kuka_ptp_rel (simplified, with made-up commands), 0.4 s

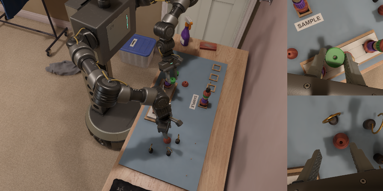R joints 104 34 -123 89 -56 4 -48, 621 -296 91, 21 6 -98, 23 -97 -1, 55. L joints 114 -1 -108 108 -62 -8 -7, 509 -44 195, 39 -19 -90, -45 -89 0, 35. Torso joints 749. Camera 825 -878 1236, -31 51 -81, 86 52 0

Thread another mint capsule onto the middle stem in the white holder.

R: PTP_REL {A1 -2.10, A2 -0.99, A3 -0.90, A4 -4.64, A5 1.50, A6 1.45, A7 -4.10}
L: PTP_REL {A1 2.68, A2 -5.38, A3 3.85, A4 3.19, A5 -3.52, A6 1.36, A7 10.50}
L: GRIP(30.4)
